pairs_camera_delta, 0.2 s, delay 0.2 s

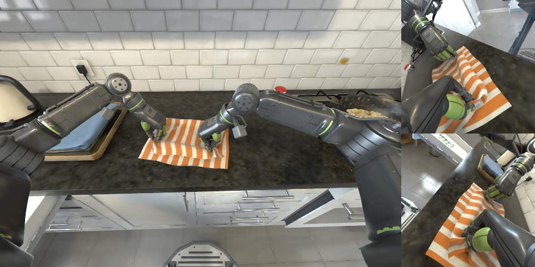R 39 53 524, 12 70 70, -98 -1 18, 0, tips 11 46 122, 22 48 125, 2 48 125, -12 46 121, -28 49 109. L -176 18 558, -13 68 72, -98 -20 1, 0, tips 16 -37 125, 22 -51 126, 9 -51 127, -12 -47 122, -28 -50 110. Base. Head 0 45. Camera 1354, 0 -71 -71

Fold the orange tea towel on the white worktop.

R: position x=-3 y=+9 z=+2 rotation rx=-0.1 ry=+0.4 rz=+0.0 thumb thumb_x=+8 thumb_y=+27 thumb_z=-15 index index_x=-3 index_y=-19 index_z=-10 middle middle_x=+3 middle_y=-9 middle_z=-6 ring ring_x=+0 ring_y=+0 ring_z=+0 little little_x=+1 little_y=+0 little_z=+0 | L: position x=-3 y=+9 z=+4 rotation rx=-0.1 ry=-0.2 rz=+0.3 thumb thumb_x=+4 thumb_y=-38 thumb_z=-19 index index_x=-3 index_y=+23 index_z=-11 middle middle_x=-4 middle_y=+13 middle_z=-7 ring ring_x=+0 ring_y=+0 ring_z=+0 little little_x=+0 little_y=+0 little_z=+0 | base forward=+0 left=+0 turn_left=+0.0 | head pan=+0.1 tilt=+0.0
